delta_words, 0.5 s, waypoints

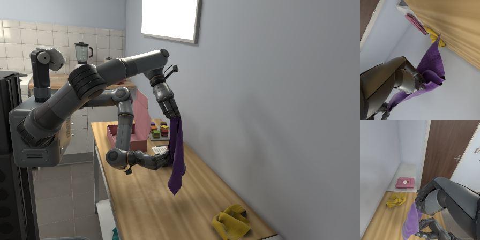R 10 305 984, 49 87 0, 5 -3 -100, 0, tips 17 45 121, 24 56 125, 6 55 124, -13 49 121. L -9 505 997, 83 -20 52, -53 -1 85, 0, tips 15 -42 124, 24 -51 125, 6 -49 125, -13 -48 121. Base. Camera 1478, 3 32 95, 100 -9 0

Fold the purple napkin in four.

R down 2 near 5 tipnear 2 ccw 7t505523488i498481492m500492496r500501500 L left 3 up 2 away 7 tipaway 5 cw 3 tipleft 5 open 1t506466482i498522489m500511494r500499500
